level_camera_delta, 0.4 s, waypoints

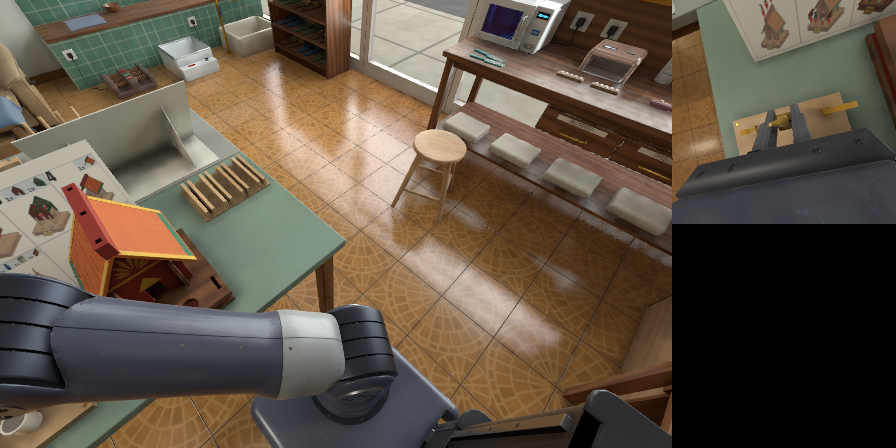R -643 584 99, -37 85 38, 72 0 69, 21. Base. Camera 684, 0 79 61, 100 0 0

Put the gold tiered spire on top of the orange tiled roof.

R570387580500500500479 B500500500
